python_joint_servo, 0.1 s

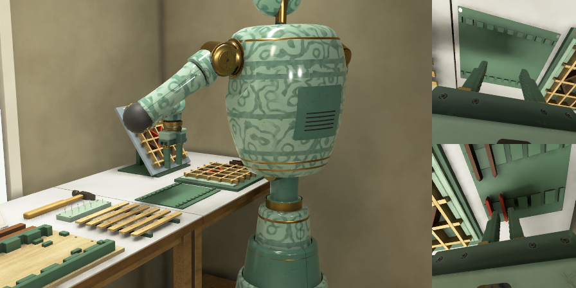R joints 32 27 -43 93 79 -118 51, 434 -199 47, 0 1 -100, 47 -88 -1, 16. L joints 7 59 -31 135 89 -116 119, 272 286 113, 0 0 -100, 47 -88 0, 60. Torso joints 413. Base. Camera -1448 1176 569, 83 -52 -20, -53 -85 0
right.servo_j([0.564, 0.480, -0.752, 1.617, 1.380, -2.067, 0.888])
right.gripper.move(0.016)
left.servo_j([0.123, 1.030, -0.541, 2.349, 1.551, -2.029, 2.084])
left.gripper.move(0.060)
torso.move(0.413)
base.move(0.000, 0.000, 0.000)

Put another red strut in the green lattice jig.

right.servo_j([0.557, 0.469, -0.761, 1.599, 1.345, -2.045, 0.874])
